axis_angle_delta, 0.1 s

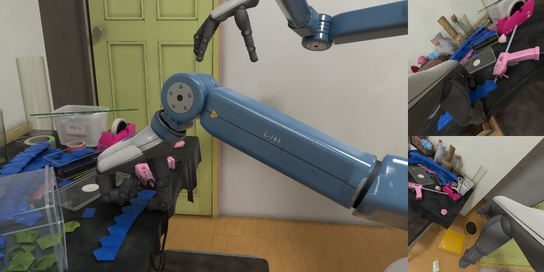R 765 -171 1000, 0 0 -100, 100 0 0, 136, tips 21 -15 175, 30 148 177, 6 149 178, -18 150 173, -40 147 146. L 905 327 758, 2 0 -100, -99 13 -2, 28, tips 23 -32 155, 23 -101 156, 9 -62 106, -14 -57 94, -30 -56 85. Camera 681 947 1139, 13 -93 -33, -99 -13 0

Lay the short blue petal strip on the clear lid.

right position: 0.0 0.0 0.0; rotation: 0.43 -0.90 0.09 0.1
left position: 0.0 0.0 0.0; gripper: 2.1; thumb: 0.0 -0.7 0.0; index: 0.0 0.4 0.0; middle: -0.1 0.0 0.0; ring: 0.0 0.0 0.0; little: 0.0 0.0 0.0
